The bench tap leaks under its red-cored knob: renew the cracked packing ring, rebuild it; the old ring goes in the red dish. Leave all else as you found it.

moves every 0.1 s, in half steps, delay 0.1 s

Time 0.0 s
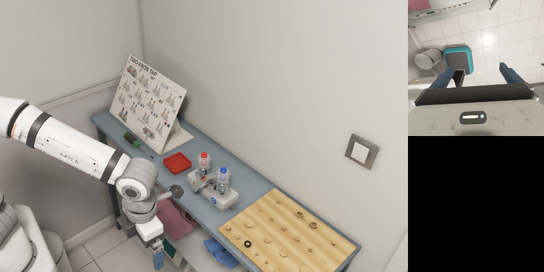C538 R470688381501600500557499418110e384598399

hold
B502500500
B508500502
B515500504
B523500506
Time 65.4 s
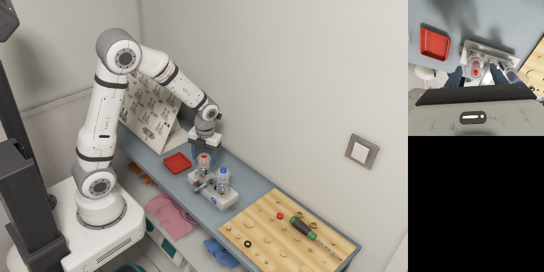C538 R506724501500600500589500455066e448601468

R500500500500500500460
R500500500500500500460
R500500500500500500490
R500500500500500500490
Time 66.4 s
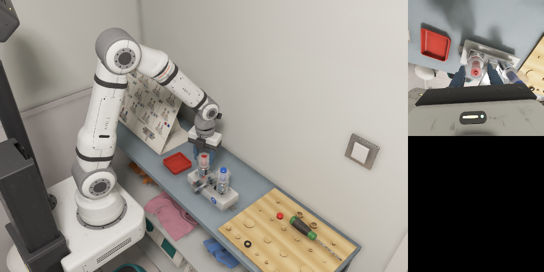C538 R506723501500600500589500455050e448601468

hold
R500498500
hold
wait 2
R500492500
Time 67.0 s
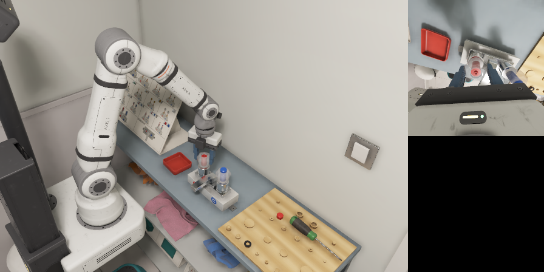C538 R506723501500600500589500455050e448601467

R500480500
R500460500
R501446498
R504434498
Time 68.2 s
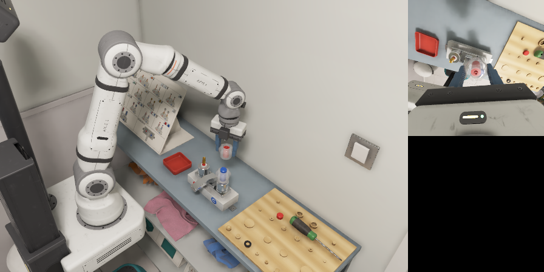C538 R527705491499600500589501455050e450601463

R589540455
R583556459
R578568463
R575576463
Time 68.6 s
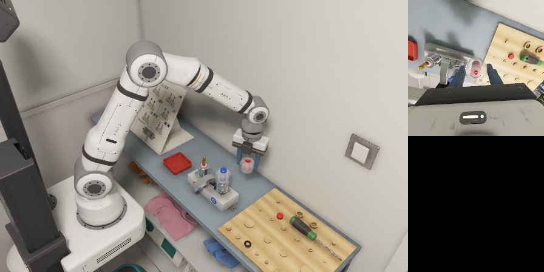C538 R543713483500600500589501455050e466607463

R573580464
R567582465
R560582470
R545578480
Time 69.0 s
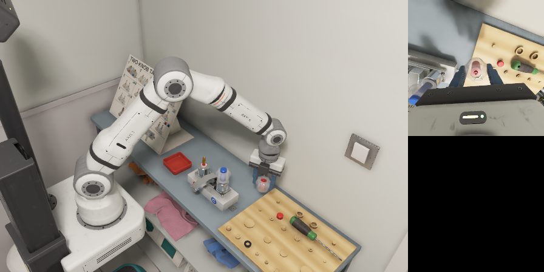C538 R559730475500600500589500455050e483618463

R529574487
R515560495
R505544499
R500524500
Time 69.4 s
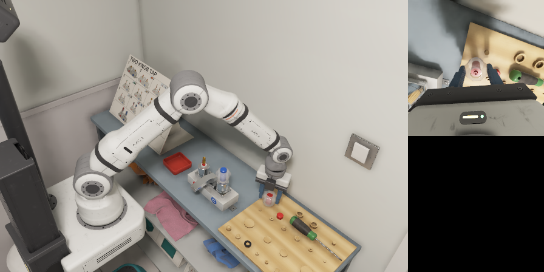C538 R565744472500600500589500455050e493627462

R498512499
hold
hold
R500502500500500500516
hold
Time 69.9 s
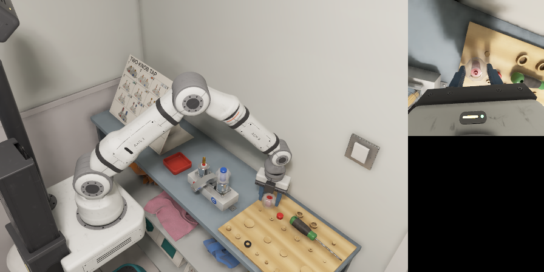C538 R565746472500600500589500455050e494629462

hold
hold
hold
hold
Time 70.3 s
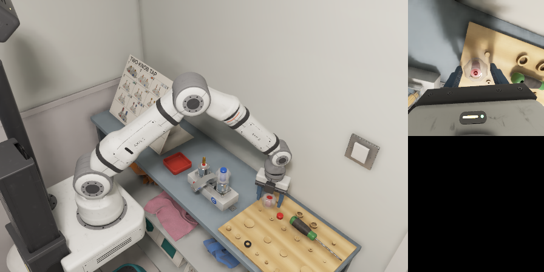C538 R565747472500600500589500455066e494629462

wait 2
R500488500
R499474502
R495450501
R487430506500502500486
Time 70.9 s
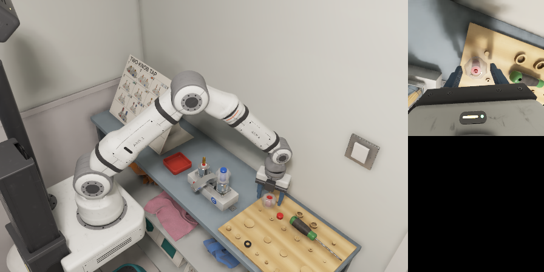C538 R565745473500600500589500455066e493628462

R473418514500506500500
R454418522500510500500
R435424531500512500500
R422430537499514502500
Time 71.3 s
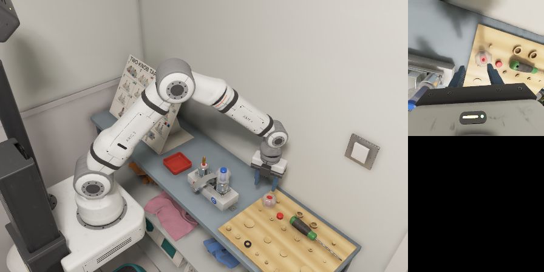C538 R558728476501600500587499451052e484619462

R414436542501516503500
R412440543501518503500
R409450544500518500500
R405462546500518500500
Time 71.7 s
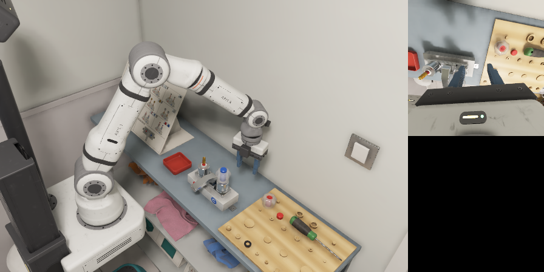C538 R541715484500600500581500441052e467608464

R401478548500518500500
R399490549501520503500
R401506548501520503500
R408522545499518502500
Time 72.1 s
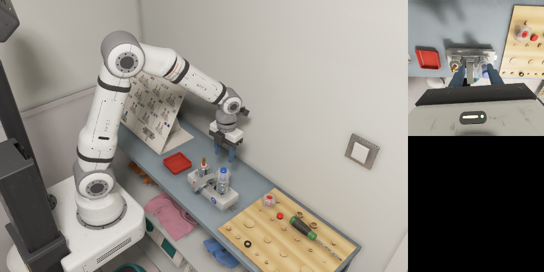C538 R521711494501600500572500431052e451601464

R425542537500514500500
R444556527502510501500
R468566514502506501500
R487568506
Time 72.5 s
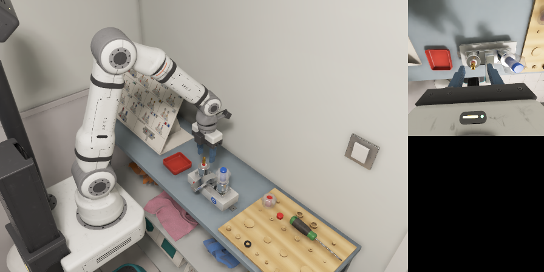C538 R507720500501600500566500425052e446600466

R496560502
R497548501
R498530499
R500516500
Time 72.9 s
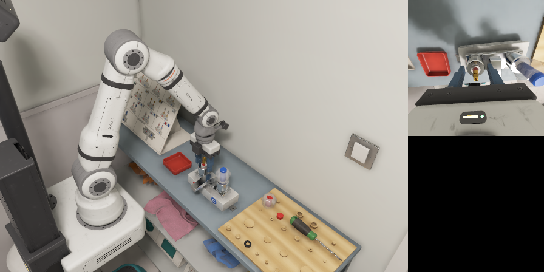C538 R506732501500600500565500424052e453603470

hold
hold
hold
R500498500500500500460
R500500500500500500460
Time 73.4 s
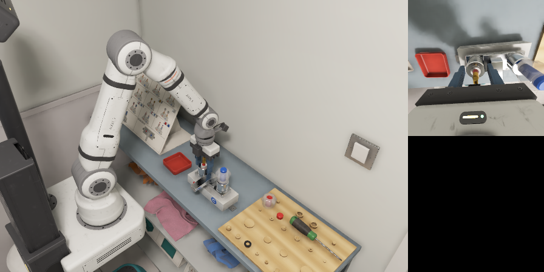C538 R506733501500600500565500424052e454603471

R500500500500500500460
R498500499500500500460
R498500499500500500490
R500500500500500500490
R500500500500500500490
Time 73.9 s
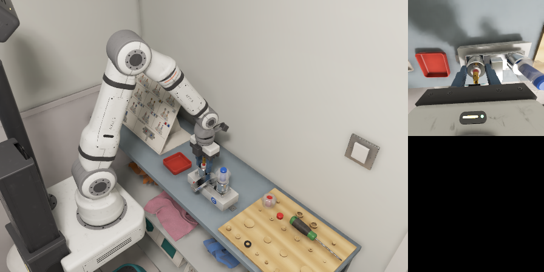C538 R506733501500600500565500424043e454603471

hold
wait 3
R500492500
R500480500
R500460500
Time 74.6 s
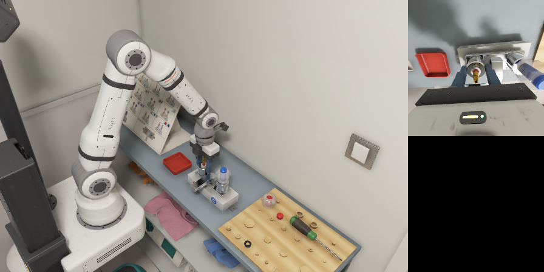C538 R506732501500600500565500424043e454603471

R500442500
R500426500
R501416498
R509418493
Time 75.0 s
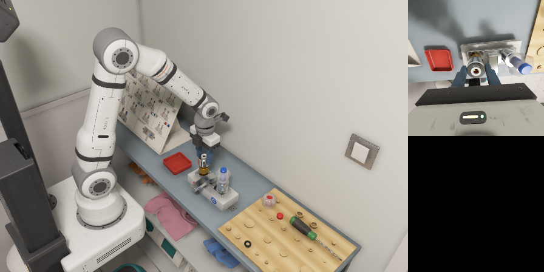C538 R506722501501600500565500424043e447600467

R518428485
R536448468499500502500
R554466453
R573486436
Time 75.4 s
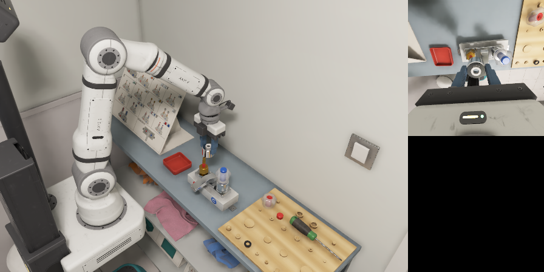C538 R511706496500600500565500424043e440598462

R583498426
R585508423
R582516425
R576534431
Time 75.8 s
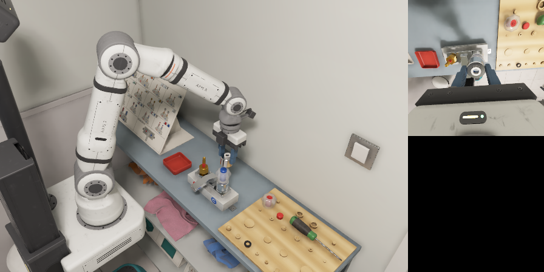C538 R527706482499600500565501424043e449600461

R569556439
R559578447
R552590452
R546598458
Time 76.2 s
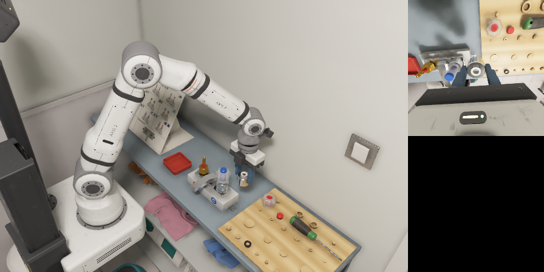C538 R541718470499600500565500424043e464605459

R543598463
R532594473
R521584480
R511566490
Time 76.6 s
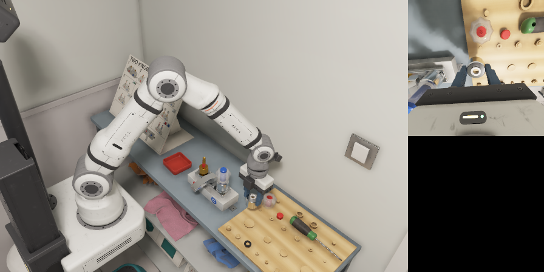C538 R548737463499600500565500424043e479615457

R503548495
R500528500
R500514500
hold
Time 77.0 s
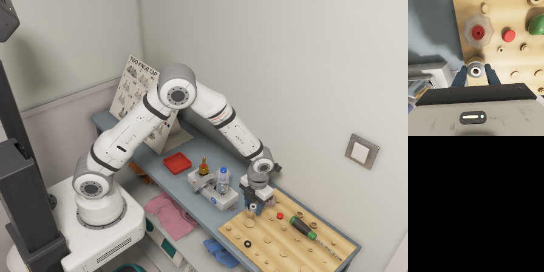C538 R549746462500600500565500424043e486620457

hold
R499502502500500500510
R499502502500500500509
hold
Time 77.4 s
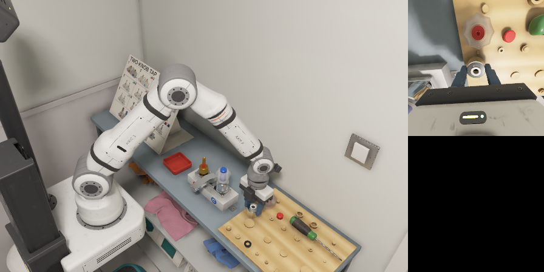C538 R549746462500600500565500424047e486620457

hold
hold
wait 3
R499488497
R498472499500502500500
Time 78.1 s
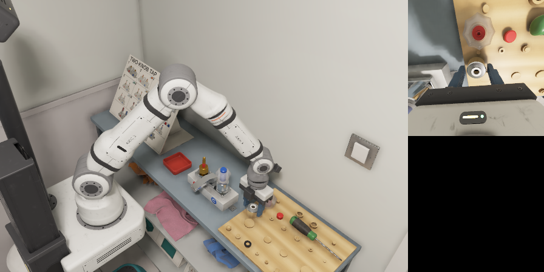C538 R549746463500600500565500424052e486620457

R495448504500508500500
R488430512500516500491
R478416522500532500500
R464410532500550500500
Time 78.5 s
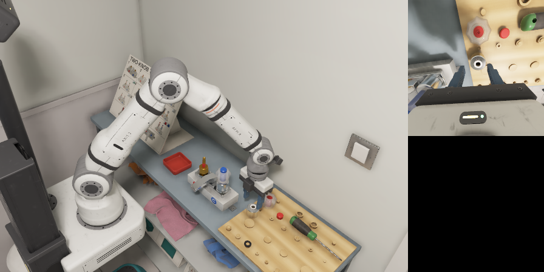C538 R548735464500600500559500420052e480616457

R451412543500566500500
R444416551500576500500
R439428555500584500500
R436442557499590502500
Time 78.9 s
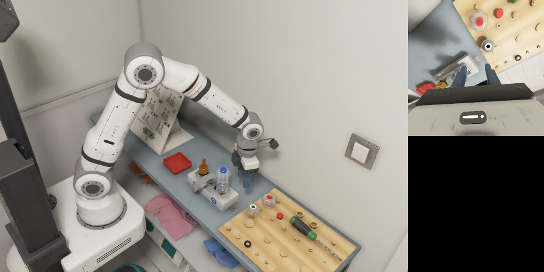C538 R538718473501600500516500401043e465606459

R431464561499596502500
R430480563500602500500
R426498565500604500500
R426508565502604501500
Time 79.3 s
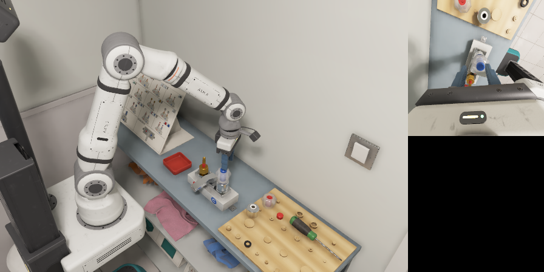C538 R524711485501600499451500413043e452601461

R429520565502600501500
R435530559500594500500
R446542547500576500500
R462552533500554500500
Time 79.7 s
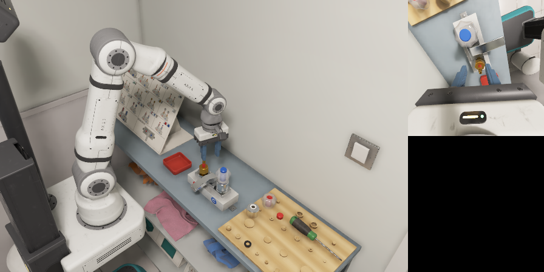C538 R510716497500600499407500463043e445599464

R480564518502530501500
R493568508502514501500
R499560502
R500546500
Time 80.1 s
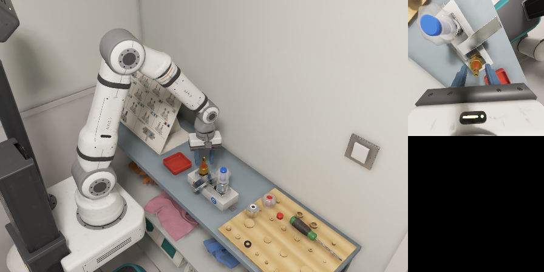C538 R506728501500600500402500482043e450602469

R498528499
R498516499500500500460
R500506500500500500460
R500502500500500500460
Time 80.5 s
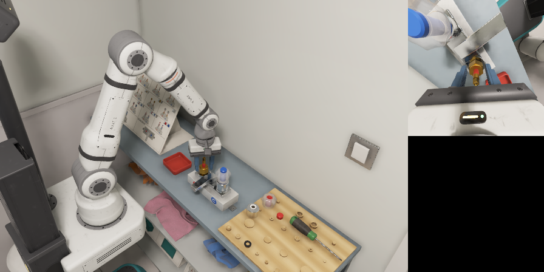C538 R506734501500600500402500482043e455604472

R500498500500500500460
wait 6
R500496500
hold
hold
R500496500500450500500
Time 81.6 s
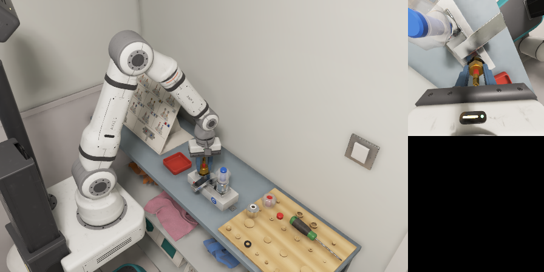C538 R506734501500600500402500482031e455604472

R500496500500402500500
R500496500502374501500
R500496500502374501500
R500496500502372501500
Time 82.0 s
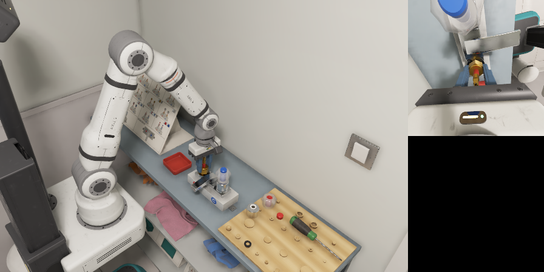C538 R506734501500600499425500434031e455604472

R498496499502372501500
R498496499502374501500
R498496499502374501500
R499496497501374503500
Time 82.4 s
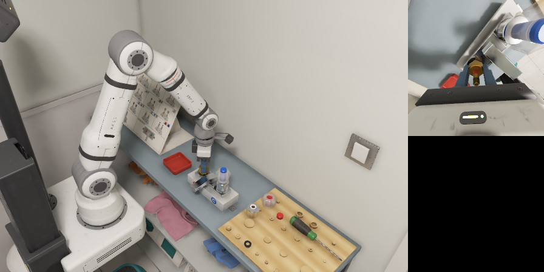C538 R506734501501600500504500400031e455604472

R499496497501372503500
R499496497501372503500
R499496497501374503500
R499496497501374503500
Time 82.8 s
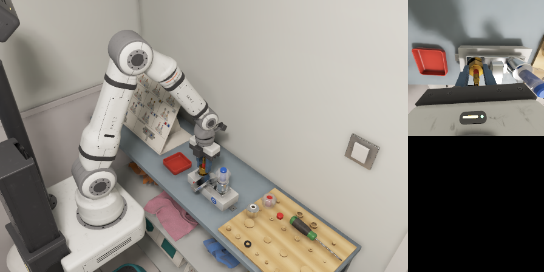C538 R506734501501600500580499440031e455604472

R500496496501374503500
R500496496501372503500
R500496496501372503500
R500496496501374503500
